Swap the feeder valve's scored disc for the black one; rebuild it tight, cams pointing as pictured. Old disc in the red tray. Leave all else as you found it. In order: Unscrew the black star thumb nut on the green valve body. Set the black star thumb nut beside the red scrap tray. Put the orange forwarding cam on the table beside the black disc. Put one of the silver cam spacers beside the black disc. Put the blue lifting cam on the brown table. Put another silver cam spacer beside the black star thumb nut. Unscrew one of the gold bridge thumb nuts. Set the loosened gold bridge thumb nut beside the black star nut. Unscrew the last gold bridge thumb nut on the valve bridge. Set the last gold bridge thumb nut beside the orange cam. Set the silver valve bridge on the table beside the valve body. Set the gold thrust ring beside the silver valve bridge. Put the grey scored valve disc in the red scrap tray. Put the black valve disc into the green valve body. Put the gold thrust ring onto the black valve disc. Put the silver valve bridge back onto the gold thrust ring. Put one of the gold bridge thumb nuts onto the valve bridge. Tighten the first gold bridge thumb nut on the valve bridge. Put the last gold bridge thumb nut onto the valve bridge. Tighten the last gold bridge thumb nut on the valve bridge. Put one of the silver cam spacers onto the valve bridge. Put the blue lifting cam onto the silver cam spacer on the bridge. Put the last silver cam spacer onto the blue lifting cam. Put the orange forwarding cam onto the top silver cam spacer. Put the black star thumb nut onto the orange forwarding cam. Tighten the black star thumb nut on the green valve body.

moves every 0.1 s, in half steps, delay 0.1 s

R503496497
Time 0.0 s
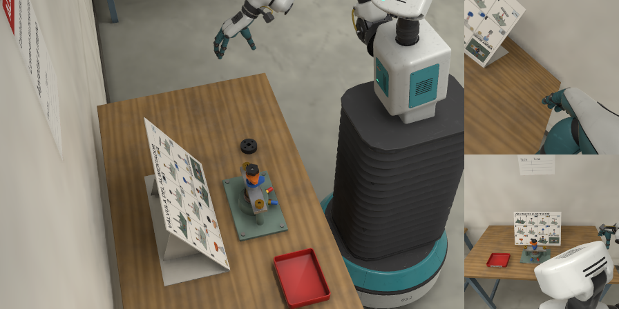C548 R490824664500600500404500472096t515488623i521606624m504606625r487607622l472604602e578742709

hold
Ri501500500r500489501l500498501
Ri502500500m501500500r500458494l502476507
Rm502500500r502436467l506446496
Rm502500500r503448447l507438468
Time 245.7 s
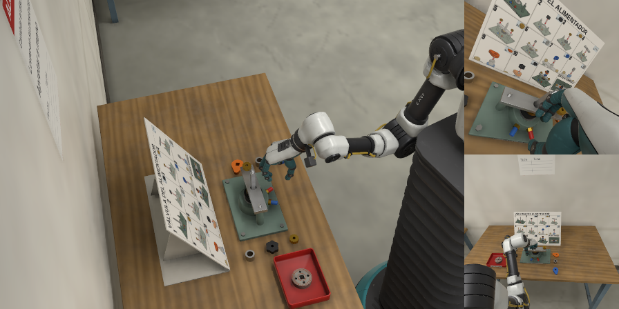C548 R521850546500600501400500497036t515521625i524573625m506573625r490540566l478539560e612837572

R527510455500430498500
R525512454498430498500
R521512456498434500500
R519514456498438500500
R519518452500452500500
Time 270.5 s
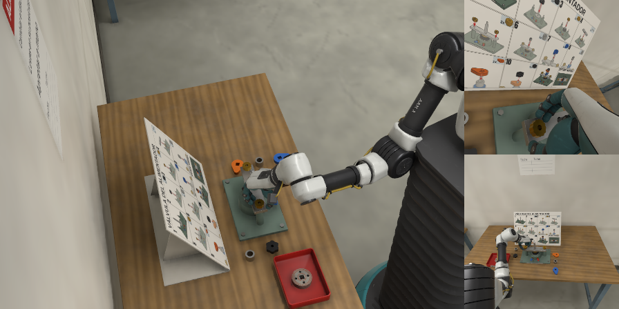C548 R505859531501600501405500530036t514521624i524572625m506572625r490541562l479540557e601831549

R502496498498382500500r500499503
R502496498498382500500t501500501r500500502
R502496498498380500500l500500501
R502496498498382498500
R502496498498382498500
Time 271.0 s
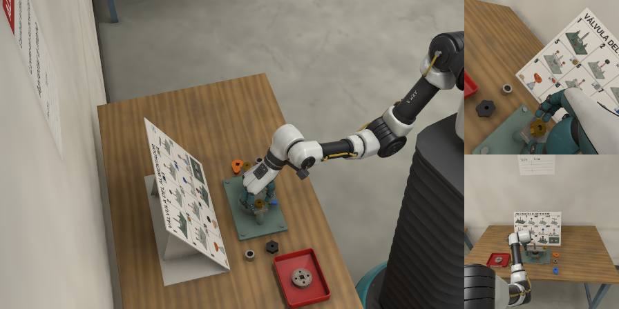C548 R505859531500600501425501434037t515521625i524572626m506573626r490540566l479539559e595830572

R502496498498384498500
R502496500498382498500
R502494500500384498500
R502494498498394498500
R504494497498412498500t500507500i500493500m500494500
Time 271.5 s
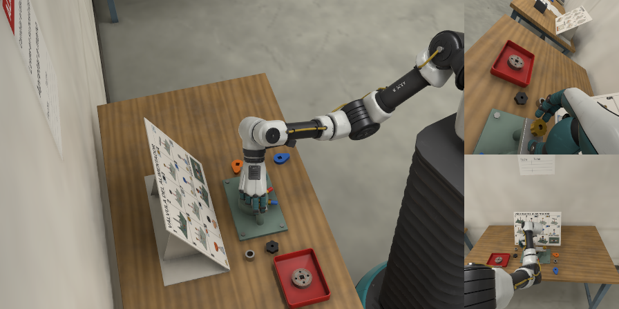C548 R505859531499600501513501401037t515521625i524572626m506573626r490540566l479539560e576817571

R504494499500448498500t500504499i500497499m500498499
R504494499500478498500t501514497i499493498m500494498r500500498l500500499
Rt500505500i500494500m500495500r500499500l501500500
R504496499500506500500t499502501i500497501m500496501
R504496499500532500500t500495501i500503501m500497501r500500501l500500501
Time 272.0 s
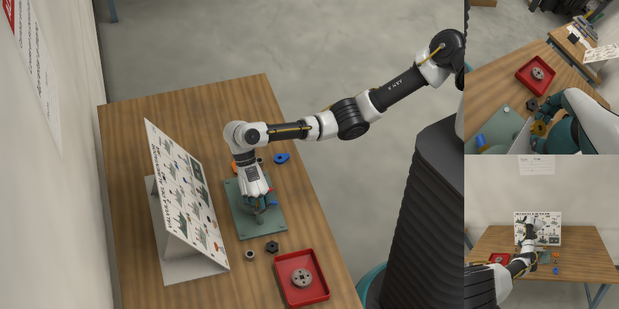C548 R505858531500600499535500406022t515528625i524565626m506566625r490540566l479539559e571812567

R504498499500564500500t500496500m500495500
R504498499500592500500t501512497i499492498m500495498r500501499l500500499
R504496499500608500500t502525492i499485496m500491495r500500497l500500497
R504496499500614502500t503533487i498481494m499487493l501500497
R504496497500616502500t504530488i498485495m499485493r500500497
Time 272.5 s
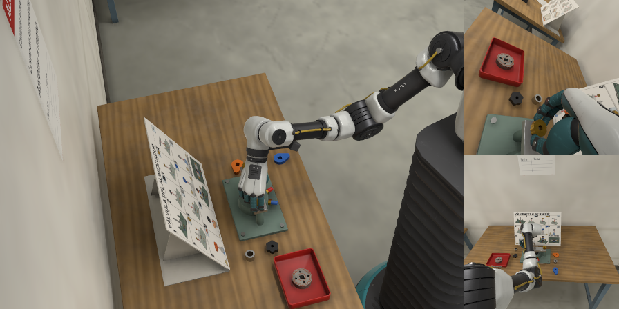C548 R505859531501600500460501408018t514530624i524563625m507564625r490540564l479539557e587825576

R502494498500618502500r500500497l501501497
R502494498500620502500t505528489r500500497
R502494500500618502500r500500497
R502494500502620502500r500500497l500500498
R502494500502618500500
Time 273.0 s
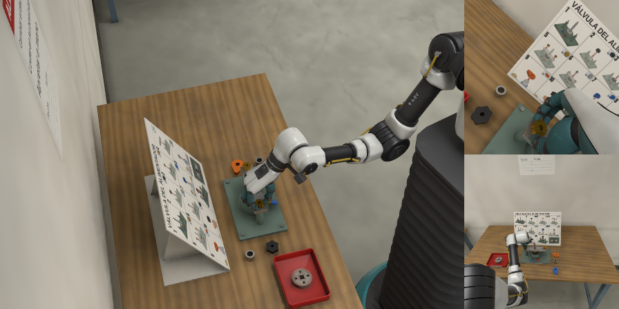C548 R505859531501600499401500486018t515530624i524563625m506564625r490540560l479540554e602833560

R502494500502618500500i497485495r500501497l500500498
R502494500502618500500
R502494500504618499500
R502494500504618499500r499501499l500501499
R502494500502616500500
